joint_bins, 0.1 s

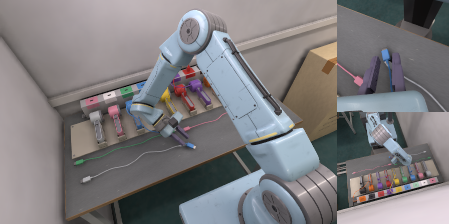R joints -2 59 32 107 -59 99 -12, 385 113 46, -65 -49 -58, -60 80 0, 24. Torso joints 527. Base. Camera 18 260 640, 65 -19 -73, -36 -93 -8

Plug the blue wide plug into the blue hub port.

125 129 126 132 121 125 126 84 128 128 128 128
